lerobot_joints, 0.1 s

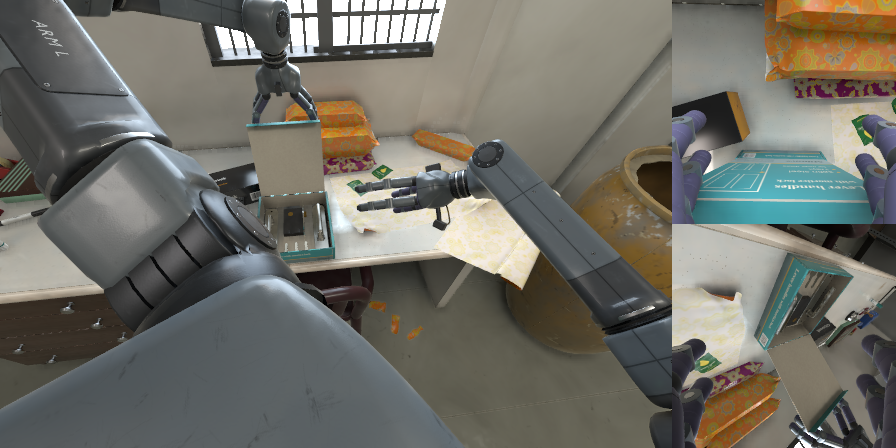R joints 69 -6 -78 71 112 -61 -105, 474 402 933, -45 70 -56, -81 -5 59, 151, tips 22 -87 176, 22 87 176, -22 87 176, -22 -87 176. L joints 25 126 -54 88 -61 62 -58, 396 756 1008, 9 16 -98, 88 -47 0, 151, tips 22 88 176, 22 -88 176, -22 -88 176, -22 88 176. Torso joints 612. Camera 94 63 1430, 37 53 -77, 82 -57 0
{"right_j1.pos": 69.0, "right_j2.pos": -5.5, "right_j3.pos": -78.3, "right_j4.pos": 71.1, "right_j5.pos": 111.6, "right_j6.pos": -61.2, "right_j7.pos": -104.7, "right_grip.pos": 100, "right_thumb_x.pos": 22.1, "right_thumb_y.pos": -87.5, "right_thumb_z.pos": 176.0, "right_index_x.pos": 22.1, "right_index_y.pos": 87.3, "right_index_z.pos": 176.0, "right_middle_x.pos": -22.1, "right_middle_y.pos": 87.3, "right_middle_z.pos": 176.0, "right_ring_x.pos": -22.1, "right_ring_y.pos": -87.3, "right_ring_z.pos": 176.0, "left_j1.pos": 24.7, "left_j2.pos": 125.9, "left_j3.pos": -54.1, "left_j4.pos": 88.0, "left_j5.pos": -60.7, "left_j6.pos": 61.5, "left_j7.pos": -57.9, "left_grip.pos": 100, "left_thumb_x.pos": 22.1, "left_thumb_y.pos": 87.6, "left_thumb_z.pos": 175.9, "left_index_x.pos": 22.1, "left_index_y.pos": -87.6, "left_index_z.pos": 175.9, "left_middle_x.pos": -22.1, "left_middle_y.pos": -87.6, "left_middle_z.pos": 175.9, "left_ring_x.pos": -22.1, "left_ring_y.pos": 87.7, "left_ring_z.pos": 175.9, "t1.pos": 612.3}

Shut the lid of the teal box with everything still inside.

{"right_j1.pos": 69.0, "right_j2.pos": -5.3, "right_j3.pos": -78.4, "right_j4.pos": 71.4, "right_j5.pos": 111.5, "right_j6.pos": -61.0, "right_j7.pos": -104.5, "right_grip.pos": 100, "right_thumb_x.pos": 22.1, "right_thumb_y.pos": -87.4, "right_thumb_z.pos": 176.0, "right_index_x.pos": 22.1, "right_index_y.pos": 87.2, "right_index_z.pos": 176.1, "right_middle_x.pos": -22.1, "right_middle_y.pos": 87.2, "right_middle_z.pos": 176.1, "right_ring_x.pos": -22.1, "right_ring_y.pos": -87.2, "right_ring_z.pos": 176.1, "left_j1.pos": 28.8, "left_j2.pos": 133.1, "left_j3.pos": -56.8, "left_j4.pos": 98.9, "left_j5.pos": -61.0, "left_j6.pos": 59.2, "left_j7.pos": -54.1, "left_grip.pos": 100, "left_thumb_x.pos": 22.1, "left_thumb_y.pos": 87.6, "left_thumb_z.pos": 175.9, "left_index_x.pos": 22.1, "left_index_y.pos": -87.6, "left_index_z.pos": 175.9, "left_middle_x.pos": -22.1, "left_middle_y.pos": -87.6, "left_middle_z.pos": 175.9, "left_ring_x.pos": -22.1, "left_ring_y.pos": 87.7, "left_ring_z.pos": 175.9, "t1.pos": 612.2}
